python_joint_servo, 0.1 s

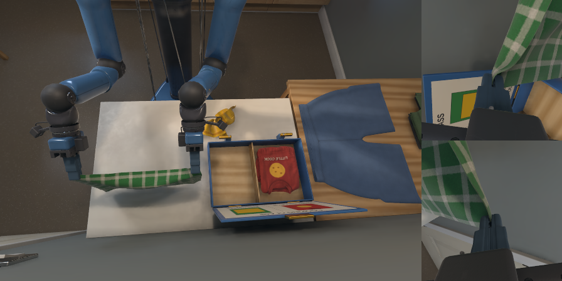R joints 10 14 121 8 -81 -97, 630 -281 292, 82 0 -58, 58 0 82, 2. L joints -22 16 117 -18 -81 -74, 627 71 293, 82 1 -57, -57 -1 -82, 2. Torso joints 682. Base. Camera 751 64 947, -31 9 -95, 6 100 7
right.servo_j([0.176, 0.241, 2.115, 0.147, -1.410, -1.698])
right.gripper.move(0.002)
left.servo_j([-0.381, 0.284, 2.048, -0.320, -1.414, -1.289])
left.gripper.move(0.002)
torso.move(0.682)
base.move(0.000, 0.000, 0.000)

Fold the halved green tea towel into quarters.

right.servo_j([0.176, 0.234, 2.112, 0.145, -1.414, -1.698])
right.gripper.move(0.001)
left.servo_j([-0.375, 0.277, 2.046, -0.313, -1.417, -1.291])
left.gripper.move(0.000)
